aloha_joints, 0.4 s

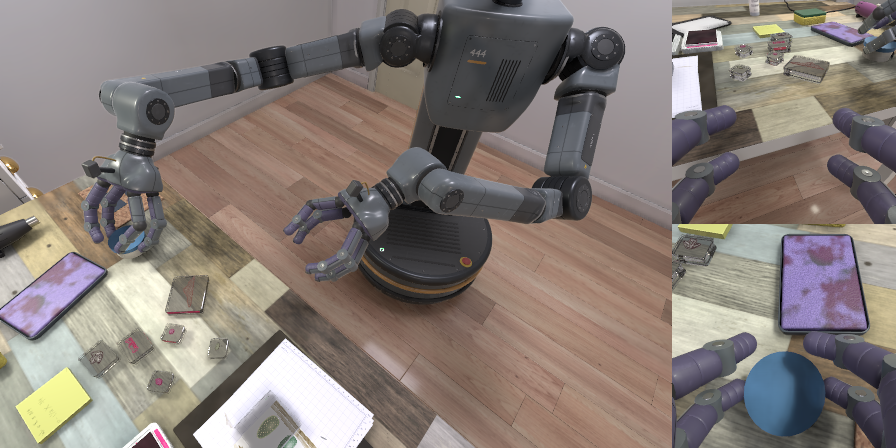R joints -1 71 22 74 -109 63 -98, 664 -740 47, 65 -17 -74, -26 -97 0, 37, tips 22 -31 174, 22 25 173, -22 41 175, -22 -42 175. L joints 49 0 -54 88 -150 50 -79, 636 -361 62, 55 -73 -41, -80 -60 0, 78, tips 22 49 176, 22 -49 176, -22 -49 176, -22 49 176. Torso joints 398. Camera 1015 -267 609, -64 -7 -77, -15 99 4
[0.847, 0.002, -0.939, 1.535, -2.612, 0.869, -1.372, 0.52, 0.022, 0.049, 0.176, 0.022, -0.049, 0.176, -0.022, -0.049, 0.176, -0.022, 0.049, 0.176, -0.016, 1.248, 0.386, 1.298, -1.895, 1.091, -1.715, 0.24, 0.022, -0.031, 0.174, 0.022, 0.025, 0.173, -0.022, 0.041, 0.175, -0.022, -0.042, 0.175, 0.398]

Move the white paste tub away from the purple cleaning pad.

[0.847, 0.002, -0.939, 1.535, -2.611, 0.869, -1.372, 0.52, 0.022, 0.049, 0.176, 0.022, -0.049, 0.176, -0.022, -0.049, 0.176, -0.022, 0.049, 0.176, 0.036, 1.283, 0.367, 1.287, -1.809, 1.145, -1.812, 0.25, 0.022, -0.032, 0.174, 0.022, 0.025, 0.173, -0.022, 0.025, 0.172, -0.022, -0.026, 0.172, 0.398]
